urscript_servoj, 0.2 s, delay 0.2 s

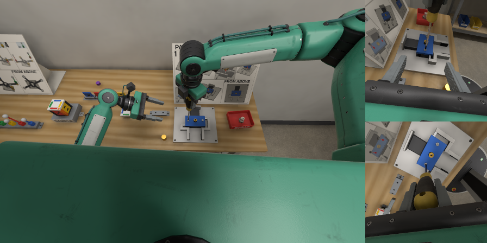R joints 91 20 -101 114 87 -80 -38, 447 -3 198, -1 0 -100, -73 -68 1, 33. L joints 1 25 -8 117 84 -81 119, 440 124 131, 5 -89 -44, -100 -5 -1, 74. Torso joints 707. Base. Head 4 63. Camera 118 5 677, 45 3 -89, 6 -100 0
servoj([1.5932, 0.3466, -1.7574, 1.9931, 1.5208, -1.4027, -0.6695]) # right
rq_move(180) # right
servoj([0.0091, 0.4415, -0.1434, 2.0499, 1.4645, -1.4103, 2.0836]) # left
rq_move(83) # left
set_torso([0.707])
set_base([0.000, 0.000, 0.0000])
set_head([0.0625, 1.0999])

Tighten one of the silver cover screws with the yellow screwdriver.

servoj([1.5949, 0.3406, -1.7588, 1.9967, 1.5087, -1.4061, -1.3530]) # right
rq_move(254) # right
set_head([0.0599, 1.0980])
